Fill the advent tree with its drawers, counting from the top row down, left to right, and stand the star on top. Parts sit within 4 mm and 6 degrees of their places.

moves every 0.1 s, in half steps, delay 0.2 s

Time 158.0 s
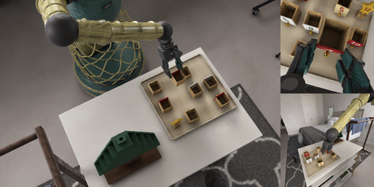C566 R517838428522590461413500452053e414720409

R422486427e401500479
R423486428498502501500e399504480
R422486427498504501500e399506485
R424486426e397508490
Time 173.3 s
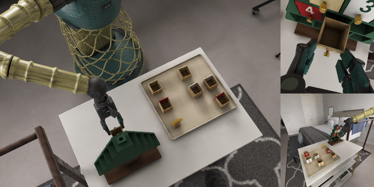C566 R449828357519590461411499455053e328734402

R504502498500498500500
R504502494501496497500
R505502488
R505500488500500500500
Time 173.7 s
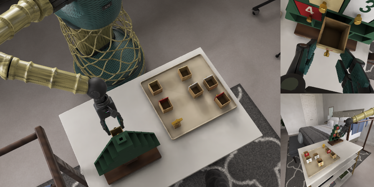C566 R449828357519590461411500455053e327734402

R509500487
R512500483
R514500473
R516500465
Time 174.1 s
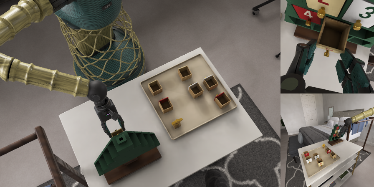C566 R450828354521590461411500454053e329735401

R517500467
R515498475
R509498487
hold
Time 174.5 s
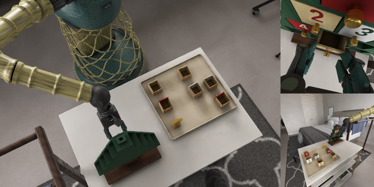C566 R453829347520590461411500454053e334734400

hold
hold
R500500500500500500510
R500500500500500500509
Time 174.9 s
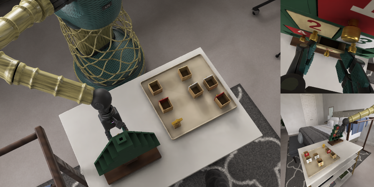C566 R454829346521590461411500454053e335734399

hold
R501498502
R498498510
R490500525e482506504
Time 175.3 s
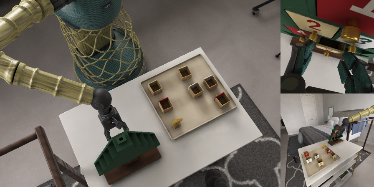C566 R454829345521590461411500454062e335734399

R487500528
R491500518
hold
hold
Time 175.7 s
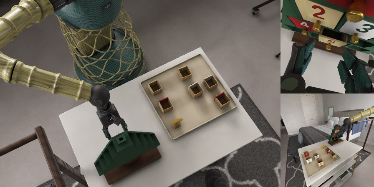C566 R452829350521590461411501454062e332735400

R500500500500500500460
R500500500500500500460
R501500502500500500460
R501500502500500500461
